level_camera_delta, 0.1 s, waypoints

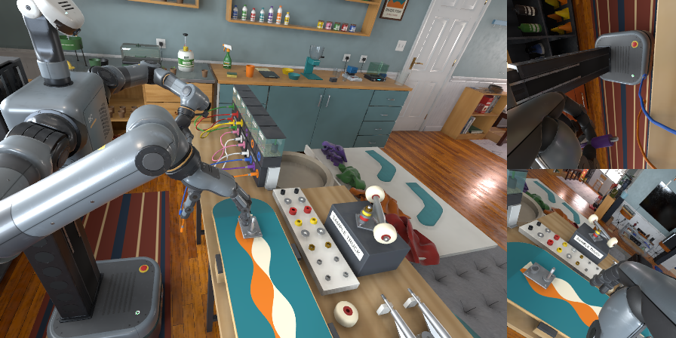R -35 395 407, 0 100 -1, 98 0 21, 96, tips 17 -13 122, 29 106 123, 6 107 125, -18 107 121. L -200 534 847, 37 53 -76, 83 -55 2, 0, tips 16 -35 107, 24 -52 109, 6 -45 64, -14 -42 57. Base. Camera 1570, 7 56 82, 99 -12 0

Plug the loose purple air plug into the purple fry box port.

R500500500501500500500t500500500 L528475532548507485500t503489495i499510493m500500500r500501500 B500500500
